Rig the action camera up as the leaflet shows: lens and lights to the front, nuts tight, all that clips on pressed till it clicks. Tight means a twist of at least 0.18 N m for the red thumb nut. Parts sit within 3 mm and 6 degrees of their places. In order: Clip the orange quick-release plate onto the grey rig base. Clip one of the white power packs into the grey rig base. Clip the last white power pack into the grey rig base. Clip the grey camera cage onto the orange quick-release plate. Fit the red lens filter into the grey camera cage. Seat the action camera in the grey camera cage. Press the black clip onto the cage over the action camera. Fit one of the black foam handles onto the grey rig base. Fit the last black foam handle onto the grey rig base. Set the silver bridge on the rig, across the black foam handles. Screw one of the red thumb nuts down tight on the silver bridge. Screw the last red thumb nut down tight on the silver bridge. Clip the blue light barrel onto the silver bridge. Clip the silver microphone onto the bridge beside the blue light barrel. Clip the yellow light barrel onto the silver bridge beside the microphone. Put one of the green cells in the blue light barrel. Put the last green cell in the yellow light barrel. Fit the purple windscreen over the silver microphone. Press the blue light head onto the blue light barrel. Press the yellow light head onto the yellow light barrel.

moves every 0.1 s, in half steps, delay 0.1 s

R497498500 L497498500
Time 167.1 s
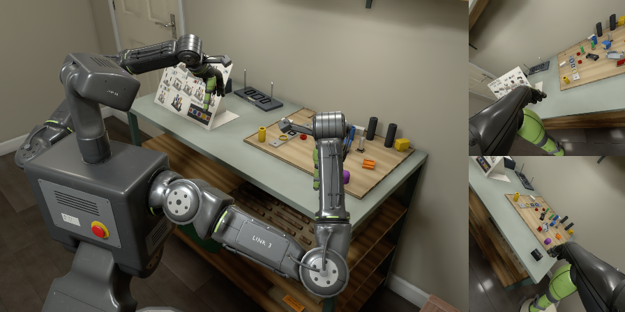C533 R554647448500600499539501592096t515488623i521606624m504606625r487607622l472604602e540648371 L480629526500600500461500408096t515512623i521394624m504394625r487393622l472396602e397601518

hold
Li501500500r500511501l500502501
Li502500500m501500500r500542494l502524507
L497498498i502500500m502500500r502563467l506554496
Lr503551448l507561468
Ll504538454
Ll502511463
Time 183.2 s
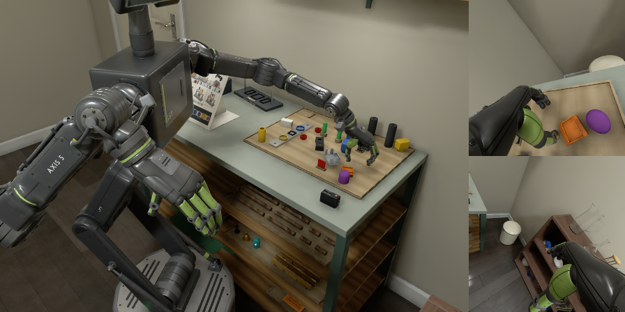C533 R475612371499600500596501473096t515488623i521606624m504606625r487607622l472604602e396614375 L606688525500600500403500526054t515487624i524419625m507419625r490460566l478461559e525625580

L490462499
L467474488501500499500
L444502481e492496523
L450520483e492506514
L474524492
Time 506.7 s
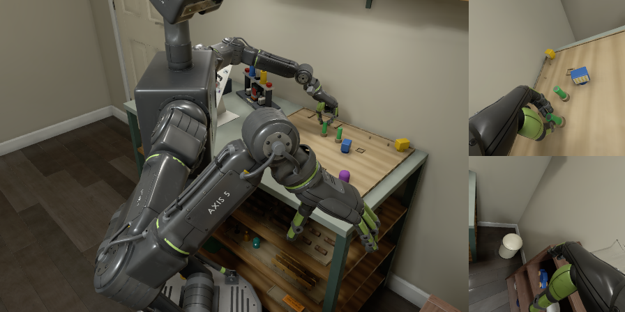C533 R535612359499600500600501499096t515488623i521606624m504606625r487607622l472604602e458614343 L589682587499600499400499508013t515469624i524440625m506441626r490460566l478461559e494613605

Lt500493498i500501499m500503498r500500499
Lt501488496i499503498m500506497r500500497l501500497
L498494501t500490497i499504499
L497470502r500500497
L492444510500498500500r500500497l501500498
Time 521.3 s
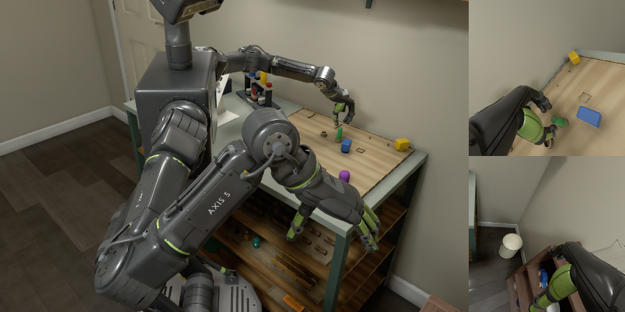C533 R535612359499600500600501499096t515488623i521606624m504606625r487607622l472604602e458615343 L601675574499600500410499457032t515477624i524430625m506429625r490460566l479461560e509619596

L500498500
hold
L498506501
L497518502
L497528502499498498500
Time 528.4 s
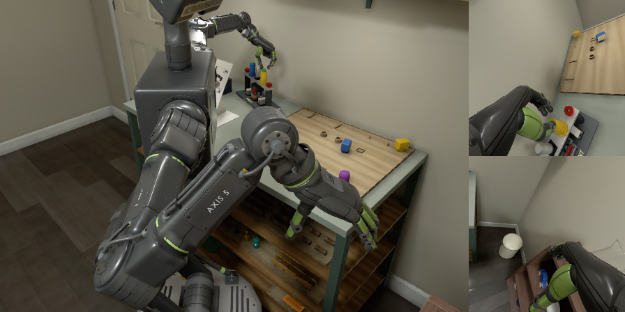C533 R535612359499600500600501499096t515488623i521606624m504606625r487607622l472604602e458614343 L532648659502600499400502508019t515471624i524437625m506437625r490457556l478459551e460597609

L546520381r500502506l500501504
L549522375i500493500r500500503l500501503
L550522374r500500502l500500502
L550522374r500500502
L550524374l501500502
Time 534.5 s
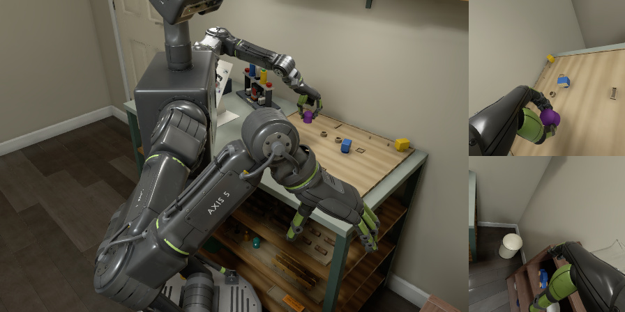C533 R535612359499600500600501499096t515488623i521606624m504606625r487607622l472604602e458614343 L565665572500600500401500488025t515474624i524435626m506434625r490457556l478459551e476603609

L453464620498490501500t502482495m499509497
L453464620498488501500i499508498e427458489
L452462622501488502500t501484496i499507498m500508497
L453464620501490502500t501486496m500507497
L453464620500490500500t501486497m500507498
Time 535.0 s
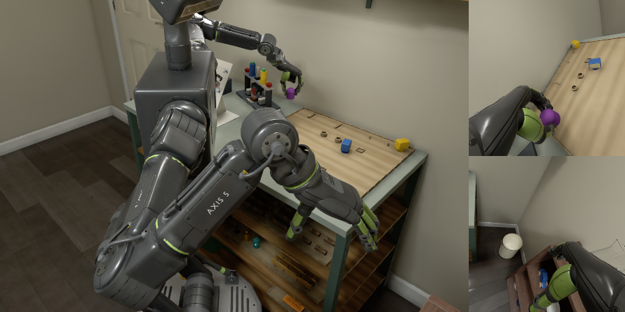C533 R535612359499600500600501499096t515488623i521606624m504606625r487607622l472604602e458615343 L551653609500600499403499476024t515474624i524435625m506434625r490457556l478458551e452588607

L453464620500490500500t501487497i499506498
L453464620502490499500m500506498
L453464617501490502500
L453464620501488502500i499506499
L454464619500490500500
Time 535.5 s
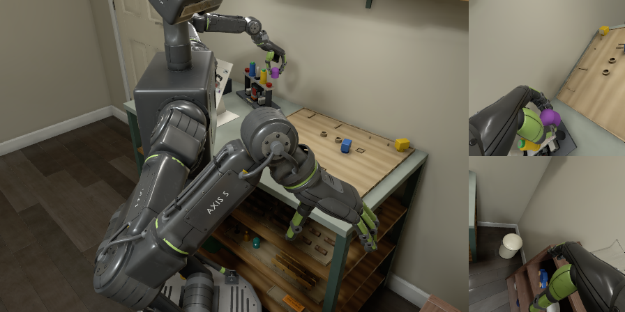C533 R535612359499600500600501499096t515488623i521606624m504606625r487607622l472604602e458615343 L539645639500600499405500468025t515475624i524435625m506434625r490457556l478458551e447586605

L453464620500490500500
L453468617501488502500
L460488601503490501500t502488497
L468512581503492501500i499505498
L482534547t502489497m500506498
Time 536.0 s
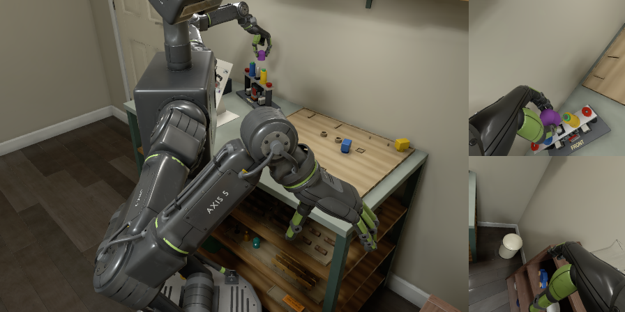C533 R535612359499600500600501499096t515488623i521606624m504606625r487607622l472604602e458615343 L526638673501600499409500458025t516475624i524435626m506434625r490457556l478458551e456593608

L495544515
L498530501t501486497i499507499m500507498
Lt501482495i498509498m499509497
Lt501480494i498510497m499510496
Lt501482495i498509497m500509496
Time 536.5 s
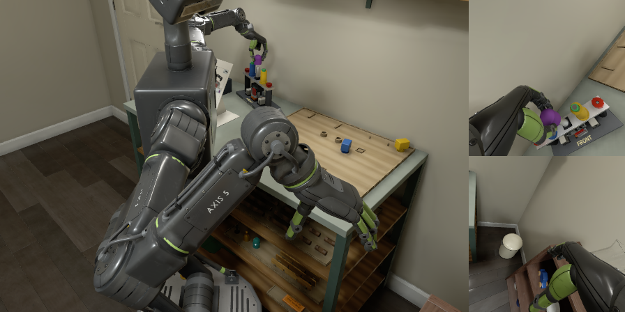C533 R535612359499600500600501499096t515488623i521606624m504606625r487607622l472604602e458615343 L524645677500600499410500457025t516474624i524435626m506434626r490457556l478458551e457594609

L502498499t501484496i499508498m500508497
hold
L503502498
L504508495498500501500t500484496
L506512494
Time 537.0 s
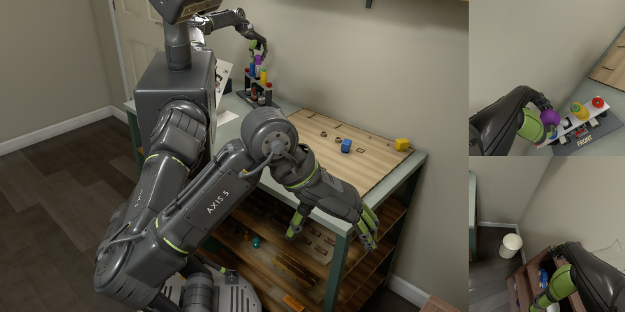C533 R535612359499600500600501499096t515488623i521606624m504606625r487607622l472604602e458615343 L524646677500600500410500457024t516474624i524435626m506434625r490457556l478458551e458594609

L505512497498500501500t500486497i499507498m500507498
L503512498
L501512497i499506498m500506498
L501508497t501487497
Lt501488498i499505499
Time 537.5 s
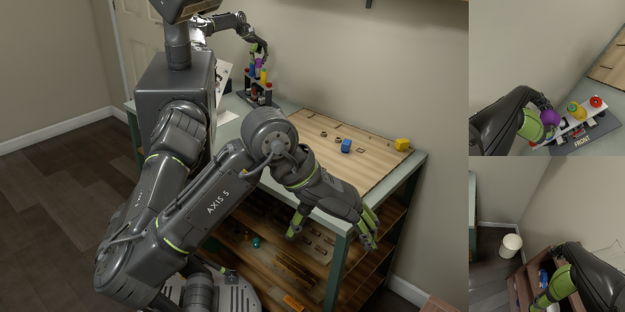C533 R535612359499600500600501499096t515488623i521606624m504606625r487607622l472604602e458615343 L525649676499600498410499457025t515475624i524435625m506434626r490457556l478458551e458595609

Lm500506498
Lt501488497
Lt501489497
Lt501490498i499504499m500505498
Lt501491498
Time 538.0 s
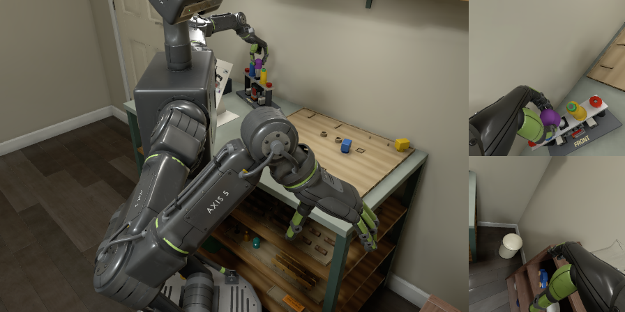C533 R535612359499600500600501499096t515488623i521606624m504606625r487607622l472604602e458615343 L525650676499600498410499457026t515476625i524434626m506433626r490457556l478458551e458595609

L502500496t501487497i499505498m500506498
L504500495
Lt501485496i499506498
Lt501483495i499507498m500508497
Lt501481495i499508498m500509497
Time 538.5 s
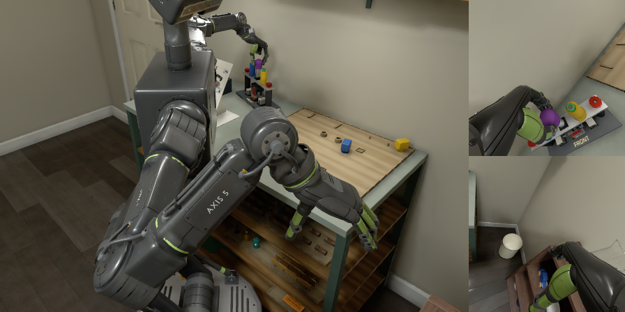C533 R535612359499600500600501499096t515488623i521606624m504606625r487607622l472604602e458615343 L525650676499600498410499457027t516476624i524434625m506433625r490457556l478458551e458595609

Lt501480495i499509498
L502512499t502479494i499510497m500510496
L500528500
L501530502t502481495i498509498
L502524499i498508498
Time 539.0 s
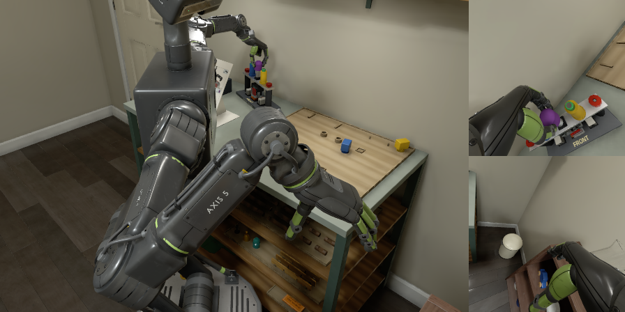C533 R535612359499600500600501499096t515488623i521606624m504606625r487607622l472604602e458615343 L525653676499600498410499457026t515475624i525435625m506433625r490457556l478458551e459596609

L502512499
Lt502482495m500509497
Li499507498
Lt502483496
Lt501486497i499506499m499507498
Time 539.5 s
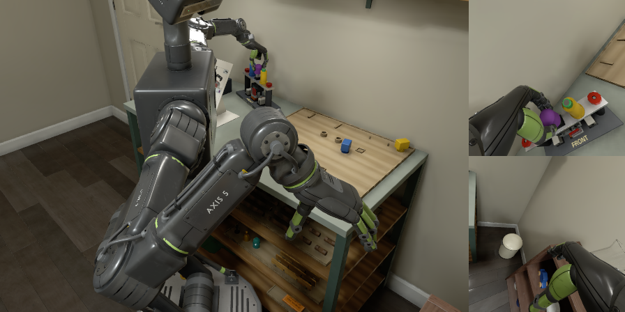C533 R535612359499600500600501499096t515488623i521606624m504606625r487607622l472604602e458615343 L525656676499600498410499457026t515476624i524435626m506433625r490457556l478458551e459596609

Lt500495499i499502499m500503499
Lt500501500i500499500m500499500
L502498499t500503500i500497500m501497500
Lt500504500i500495500m500495500
Lt500514500i500482500m500484500r500502504l500500502
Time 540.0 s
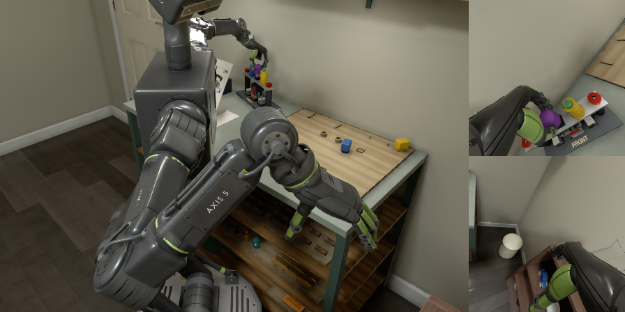C533 R535612359499600500600501499096t515488623i521606624m504606625r487607622l472604602e458615343 L525656676499600498410499457031t515479624i524433626m507431625r490457556l478458551e459596609

Lt500515500i500482500m500484500r500501504l501502505
Lt500510500r500503504l500502503
Lr500501505l501502505
Li500499500r500501505l500501504
Lr500499503l501501504
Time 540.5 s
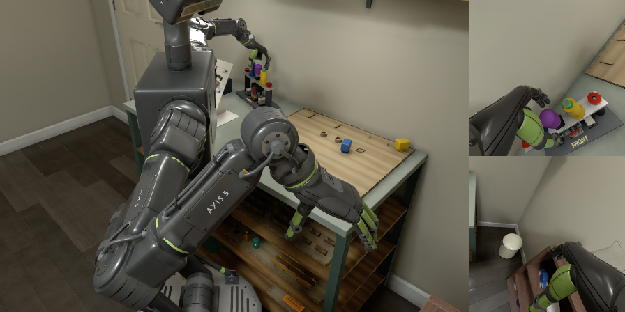C533 R535612359499600500600501499096t515488623i521606624m504606625r487607622l472604602e458615343 L525656676499600498410499457063t515492625i524414626m507415625r490460564l479461557e459596609

Lt500499500r500500502
L501494497
L502472496r500500501
L505450490t500496500i500504500m500505500r500500501
L525448461504508502500t500495500i500509500
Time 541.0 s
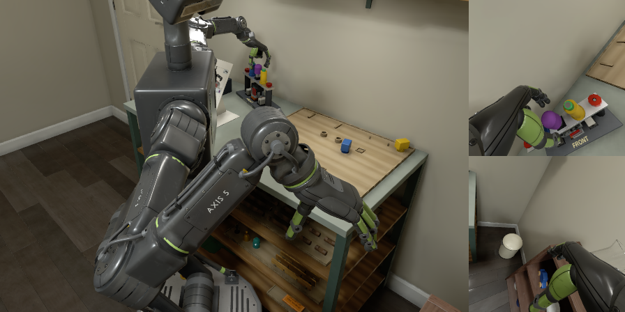C533 R535612359499600500600501499096t515488623i521606624m504606625r487607622l472604602e458615343 L525653676500600498410499457062t515492625i524414626m507415625r490460566l479461559e459596609

L549462424508518502500i500504500m500505500
L565490400510524501500t500496500i500505500m500505500
L571516391508524502500t500496500
L574528389508524502500t500496500m500503500
L574530389508526502500t500494499i499504499m500503499r500500499
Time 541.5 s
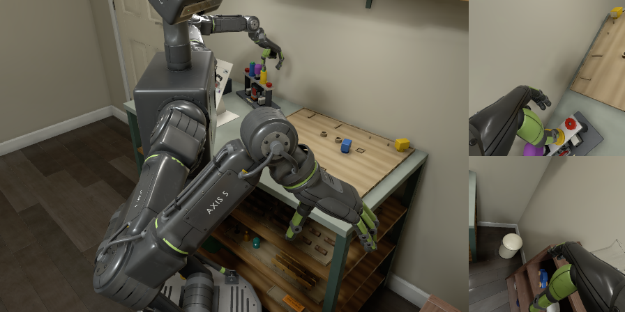C533 R535612359499600500600501499096t515488623i521606624m504606625r487607622l472604602e458614343 L540649653498600506403500474047t515485625i524423626m506423625r490460566l479461559e454591608

L573530388508526502500t500498500i500501500m500501500r499500500
L572530389508524502500r499500500
L572530389508524502500r500500501
L572530389507526500500
L572530389509526499500
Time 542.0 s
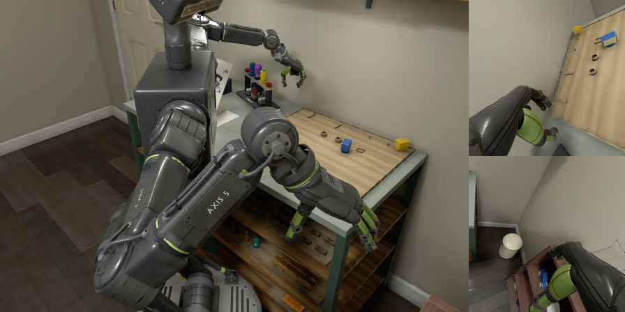C533 R535612359499600500600501499096t515488623i521606624m504606625r487607622l472604602e458614343 L560658623498599515400499497043t515482624i524424626m506424625r490460566l479461559e462594609

L571530391509524499500
L572530389508524497500
L570530390508526497500
L570530390510526496500e579546486
L570530390510524496500e583544478
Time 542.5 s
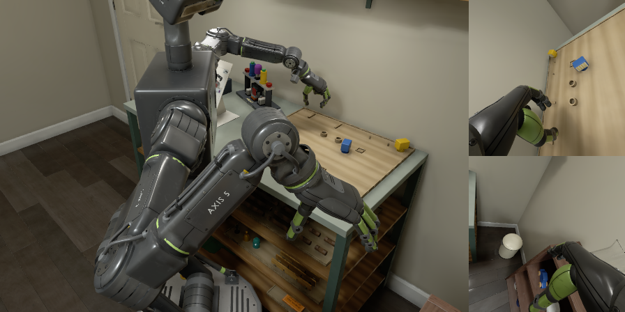C533 R535612359499600500600501499096t515488623i521606624m504606625r487607622l472604602e458615343 L579667593504597523402499521043t515482625i524424626m506424625r490460566l479461559e480606609

L570528390510524496500e585546470
L567532392508524497500e587544462
L565530393508524497500
L562528400508524497500
L542532428505518497500
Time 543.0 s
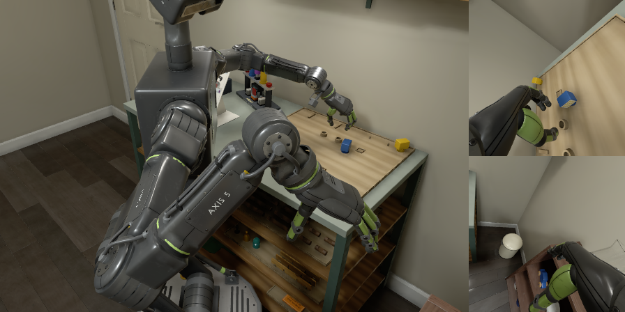C533 R535612359499600500600501499096t515488623i521606624m504606625r487607622l472604602e458615343 L599675563512595529410499543043t515482625i524424626m506424625r490460566l479461559e504618600

L522536460503510498500
L506524487
hold
L497498502499500498500
hold
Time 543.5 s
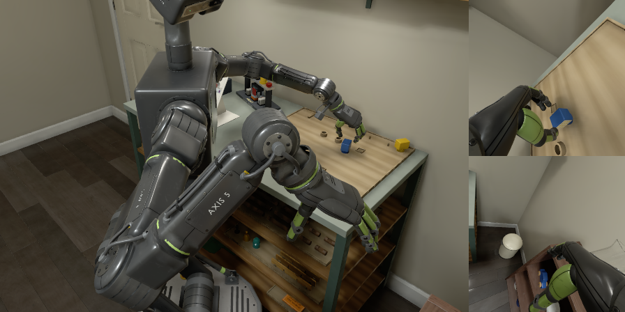C533 R535612359499600500600501499096t515488623i521606624m504606625r487607622l472604602e458615343 L604681555515594530413498549043t515482625i524424626m506424625r490460566l479461559e512623593

hold
L498508504499498498500
L496520505498498497500
L495526503
L497524502
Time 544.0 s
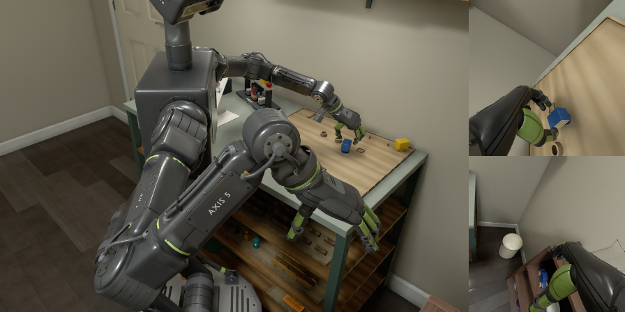C533 R535612359499600500600501499096t515488623i521606624m504606625r487607622l472604602e458614343 L604684556516594529412500548043t515482625i524424626m506424625r490460566l479461559e511624593

L498522501
L498520501t500495500i500506500m500505500
L498512501t500488500i500513500m500512500
Lt500488500i500513500m500512500
Lt500489500i500507500
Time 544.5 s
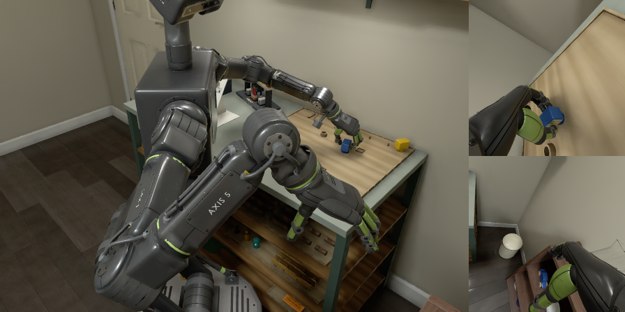C533 R535612359499600500600501499096t515488623i521606624m504606625r487607622l472604602e458614343 L604689556517594529412501548028t515475625i524432626m507432626r490460566l479461559e511627592

Lt501494499i499504499m500502499r500500499
Lt502478493i498511496m499509496r500500497l500499498
L498496501t504465485i497518493m499516492l501500497
L497474502t505463483i497520492m499518491r500500497l501500497
L494448509500498500500t505460482i497523492m499521491r500500497l501500497
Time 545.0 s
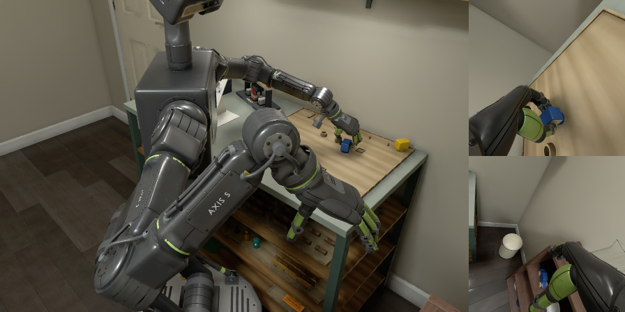C533 R535612359499600500600501499096t515488623i521606624m504606625r487607622l472604602e458614343 L603689556516594529412500548024t515473624i524434626m506434625r490460564l479461557e511627592

L473438540499492498500t505460482r500500497
L451442576499484498500r500500497l500500498
L439450598498480501500t505461482i495521492m498520491r500500497l500500498
L433456604498480501500t506463484i495519493m498518492l500500498
L432458606500478500500t505466486i496518494m499517493r500499497l500499498
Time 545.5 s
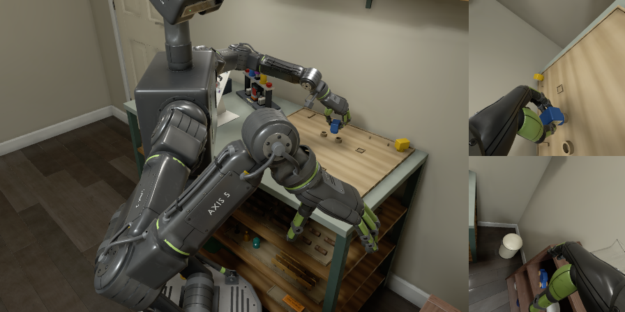C533 R535612359499600500600501499096t515488623i521606624m504606625r487607622l472604602e458615343 L593674573513594530407501537023t514473624i524435626m506434625r490460559l479461554e500618601

L435458603501478502500t505467487m500516493
L434458605501478502500l500499499
L433460604500480500500t504468488i498518494r500499499l500499499
L433458604500480500500t504469488m500515494
L433456604498478501500r499499499l500499499
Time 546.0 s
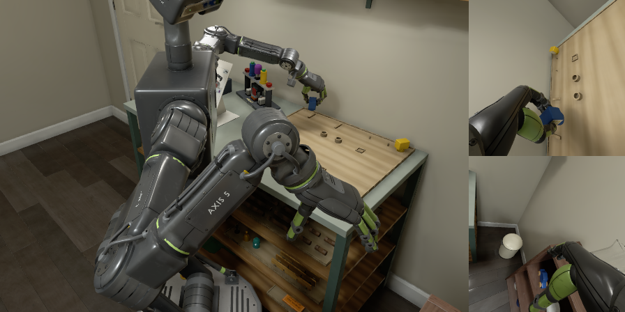C533 R535612359499600500600501499096t515488623i521606624m504606625r487607622l472604602e458614343 L572662604506594533401501516024t515473624i524435626m505434625r490459557l478459551e473601610

L434458605498478501500t504470489i497517494r499499499
L434458605501478502500e439468496
L434458605501478502500
L435460603500480500500
L433460604500480500500t503469488i498518494r500499500
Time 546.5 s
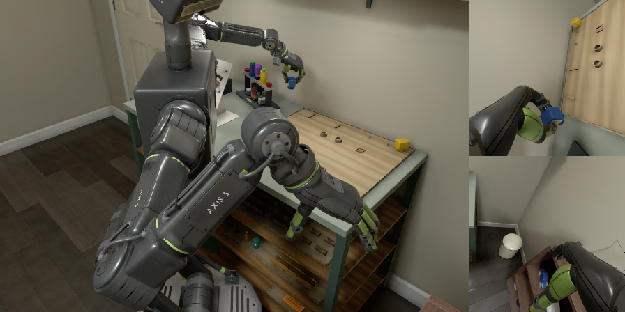C533 R535612359499600500600501499096t515488623i521606624m504606625r487607622l472604602e458614343 L556652630500594533400501497024t515474624i523435626m506434626r490458556l478458551e459593609

L435458603501478502500
L436458604501478502500
L436458604500478500500
L435458603500478500500
L435460603500478500500
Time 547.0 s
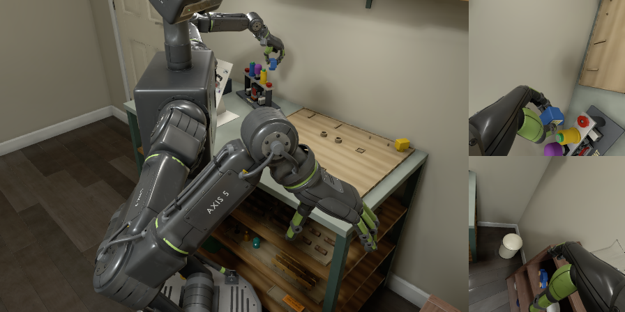C533 R535612359499600500600501499096t515488623i521606624m504606625r487607622l472604602e458614343 L538641659493594532403501477024t515474624i524435626m506434626r490457556l478458551e451588607

L433458604500478500500
L435460603501480502500
L446484586501482502500
L457510570503484501500
L474532542
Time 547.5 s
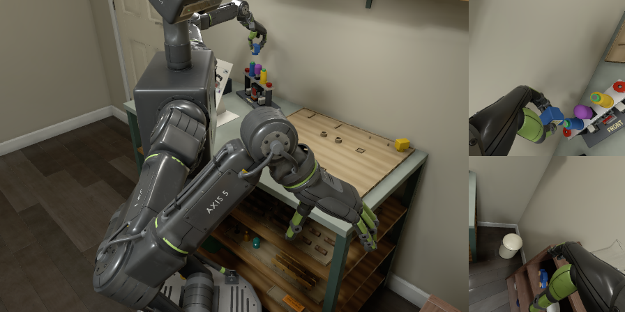C533 R535612359499600500600501499096t515488623i521606624m504606625r487607622l472604602e458614343 L520634686487595530409500459024t515474624i524435626m506434626r490457556l478458551e454590608

L492542514
L502528499
L501508497500498500500
hold
hold
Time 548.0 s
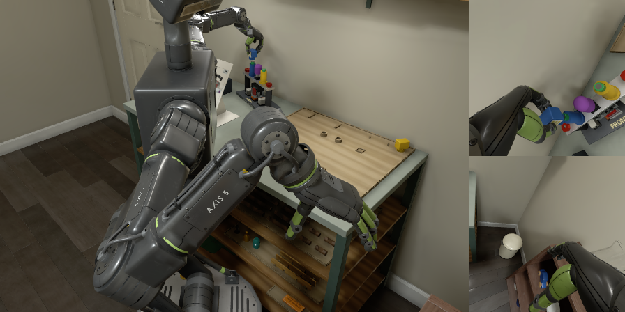C533 R535612359499600500600501499096t515488623i521606624m504606625r487607622l472604602e458614343 L518641690486594530410500457024t515474624i524435626m506434626r490457556l478458551e456592608

L506502494501502497500
L507508493
L504510495499502498500
L502510496
L501508497
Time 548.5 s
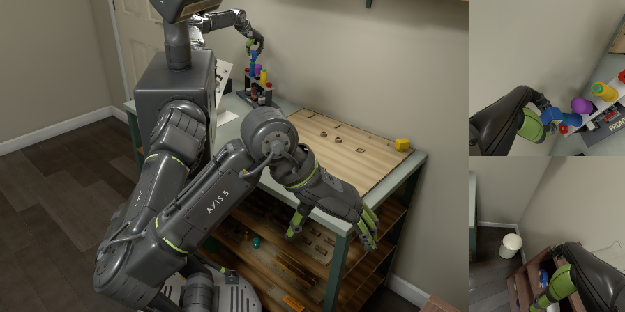C533 R535612359499600500600501499096t515488623i521606624m504606625r487607622l472604602e458614343 L519643689488595529409502458024t515474624i524435626m506434626r490457556l478458551e455592608

L501508497
hold
L502502499
hold
hold
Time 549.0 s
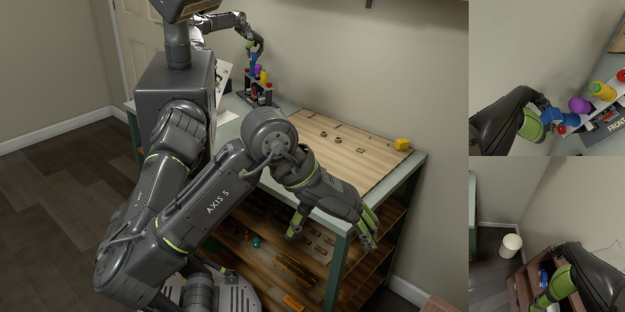C533 R535612359499600500600501499096t515488623i521606624m504606625r487607622l472604602e458614343 L519645689488595529409502458024t515474624i524435626m506434626r490457556l478458551e455593608

hold
L502502499
L502508499
L501512497
L501510497
L501514497
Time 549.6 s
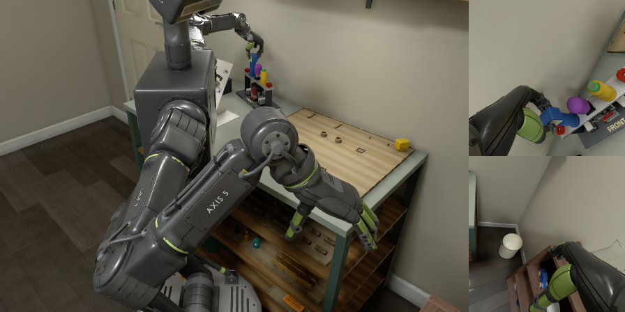C533 R535612359499600500600501499096t515488623i521606624m504606625r487607622l472604602e458614343 L519647689488595530409502458024t514474624i524435626m506434626r490457556l478458551e455593608

L502520499t504467487i498518493m500516493
L502524499
L503526501t505466487i497518493
Lt506464486i497519494m499517493
Lt507463484i497519493m499518492
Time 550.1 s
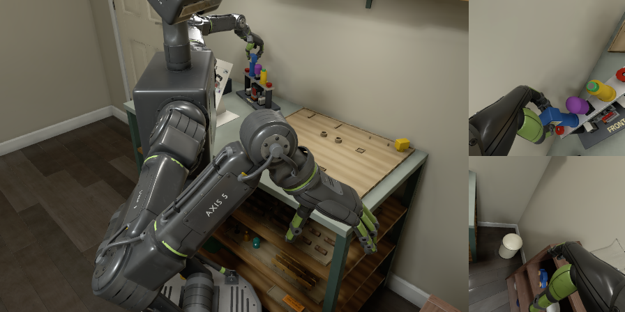C533 R534612358499600500600501499096t515488623i521606624m504606625r487607622l472604602e458614343 L519647688489595531410503457023t512474624i523436625m507435625r490457556l478458551e455593608

Lt507462484i498520493
hold
L503522501t505471490i498515495m499514495
L503512501t501490498i498505499m499505499
L503500501t500501500i499499500m500499500
L503500501t500503500i500497500m500497500
L502496499t500504500i500495500m500495500
L500472493t502508500i500488500m500489500r500501502l500501504
